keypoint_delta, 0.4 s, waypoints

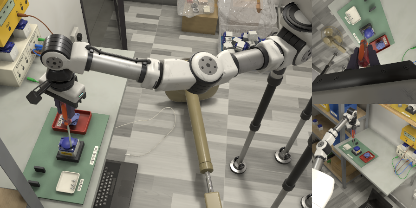R -247 807 598, -10 100 -1, -89 -8 45, 22. Base. Camera 1066, 0 79 61, 100 0 0

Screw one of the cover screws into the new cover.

R498499501481498527519501472 B500500500
